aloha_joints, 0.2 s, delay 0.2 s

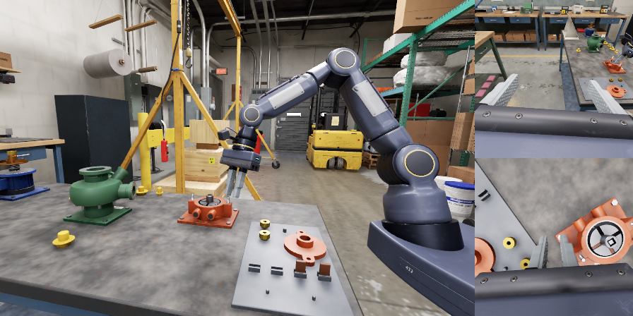R joints 24 22 6 93 -7 46 -51, 511 -351 942, 29 18 -94, 55 -84 0, 19. L joints 40 -38 -16 124 56 79 75, 274 298 1201, 84 -48 -24, -51 -86 -7, 110. Torso joints 479. Base. Camera 682 234 1145, -30 -94 -17, -95 30 2
[0.701, -0.671, -0.281, 2.167, 0.975, 1.386, 1.304, 1.00, 0.422, 0.388, 0.109, 1.626, -0.124, 0.806, -0.890, 0.17, 0.479, 0.000, 0.000, 0.000]

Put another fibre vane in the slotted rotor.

[0.701, -0.670, -0.282, 2.167, 0.975, 1.387, 1.304, 1.00, -0.061, 0.296, -0.115, 1.950, -0.443, 0.573, 0.096, 0.17, 0.479, 0.000, 0.000, 0.000]
